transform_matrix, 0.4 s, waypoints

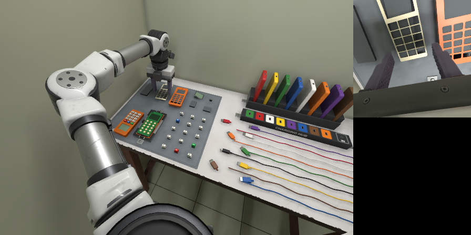R 849 -104 45, 0 0 -100, -53 -85 0, 62. Base. Camera 247 -20 513, 66 -17 -74, -25 -97 0
matrix: 0.847 -0.532 -0.004 0.849 -0.532 -0.847 -0.002 -0.104 -0.003 0.004 -1.000 0.045; gripper: 0.062
base: 0.000 0.000 0.000

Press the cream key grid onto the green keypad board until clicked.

matrix: 0.862 -0.507 0.004 0.882 -0.507 -0.862 -0.003 -0.120 0.005 0.000 -1.000 0.032
